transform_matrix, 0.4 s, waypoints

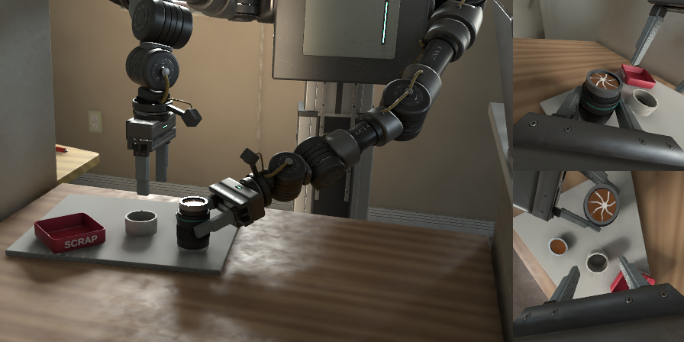R 605 -376 914, 0 0 -100, 97 -23 1, 71. L 652 -296 856, 57 -77 -27, -81 -59 0, 57. Camera 1858 -144 1351, -95 -3 -31, -5 100 4
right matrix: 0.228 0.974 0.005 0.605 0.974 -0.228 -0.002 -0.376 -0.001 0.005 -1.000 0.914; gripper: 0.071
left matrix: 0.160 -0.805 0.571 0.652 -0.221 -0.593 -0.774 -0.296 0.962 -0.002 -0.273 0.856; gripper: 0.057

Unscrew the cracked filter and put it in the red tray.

right matrix: 0.944 0.329 0.004 0.635 0.329 -0.944 0.000 -0.323 0.004 0.001 -1.000 0.938
left matrix: 0.163 -0.806 0.569 0.652 -0.223 -0.592 -0.775 -0.296 0.961 -0.001 -0.276 0.856; gripper: 0.048
